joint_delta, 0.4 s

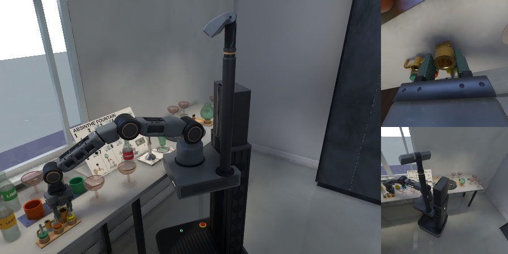R joints -10 67 51 0 62 -106, 666 111 50, 0 0 -100, -90 -44 0, 43. Torso joints 494. Base. Camera 422 1119 811, -29 -87 -40, -95 32 -2

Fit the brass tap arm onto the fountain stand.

R500487505500508500458 B500500500
